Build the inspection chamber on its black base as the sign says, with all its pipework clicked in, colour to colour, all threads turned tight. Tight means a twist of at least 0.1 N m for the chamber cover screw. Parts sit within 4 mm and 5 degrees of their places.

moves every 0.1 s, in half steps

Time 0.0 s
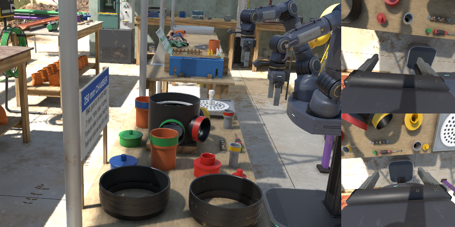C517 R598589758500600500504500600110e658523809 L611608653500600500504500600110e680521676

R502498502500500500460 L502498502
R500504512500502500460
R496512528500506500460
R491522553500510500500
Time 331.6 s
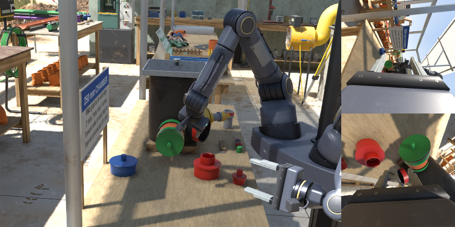C517 R529641642501576565420462546054e563527616 L556615492422501562510401514070e629546484

R583524586478558511500
R585524587478558513500
R581524584478558513500
R581524584480560513500
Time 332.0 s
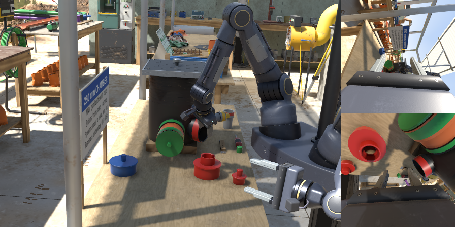C517 R546646659518586548449466579054e563522631 L556615492422501562510401514070e629546484

R577524581482562516500
R576524577484560516500
R571522570484560516500
R567522568486558516500
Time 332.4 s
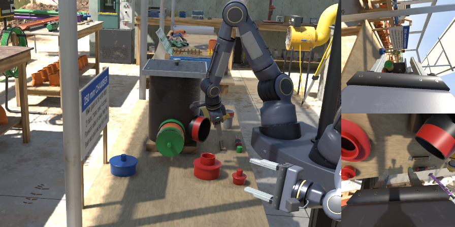C517 R562651674525593527492474596054e563521648 L556615492422501562510401514070e629546484

R560520563490554517500
R555520556494550515500
R548518549494548513500
R543516542496544514500
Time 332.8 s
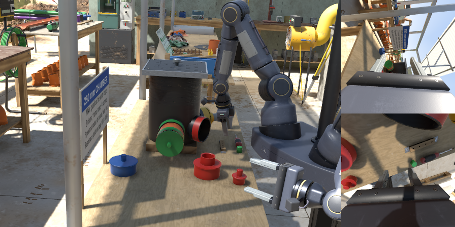C517 R573655686521597513529481594054e566522664 L556615492422501562510401514070e629546484

R537514539498540514500
R533514535498534512500
R532512533499532510500
R530512532499532510500
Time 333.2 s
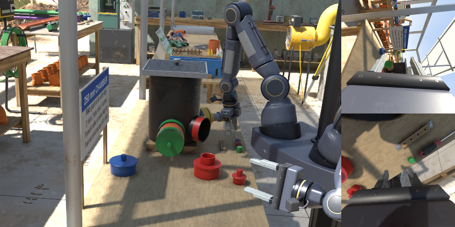C517 R580658693515599506554486583054e571523676 L556615493422501562510401514070e628546484

R526510530499530510500
R526510528499530510500
R527510526499528508500
R527510526499528508500
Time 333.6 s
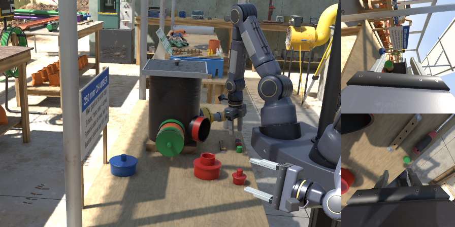C517 R585661699510599503572491569054e578525686 L556615493422501562510401514070e628546484

R525510526499526508500
R525510526499528510500
R525508526499528510500
R526508528499528510500
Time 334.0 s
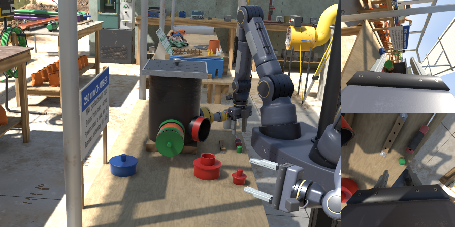C517 R589663704504600501584497554054e588527693 L556615493422501562510401514070e628546484

R519508521499520506500
R514510514499514504500
R507506507500508502500
hold
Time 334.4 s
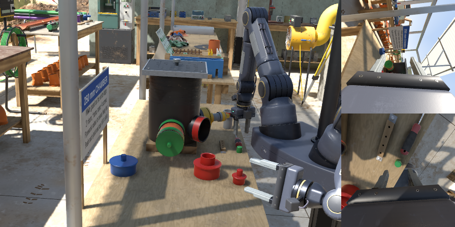C517 R592664707500600500590500544054e593528697 L556615493422501562510401514070e628546484

hold
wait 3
R502500498
hold
hold
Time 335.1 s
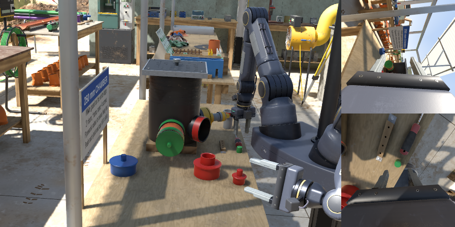C517 R592664707500600500590500544054e593528697 L556615493422501562510401514070e628546484

R502500500
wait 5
R502518500
R502538498
R502560498500500502500
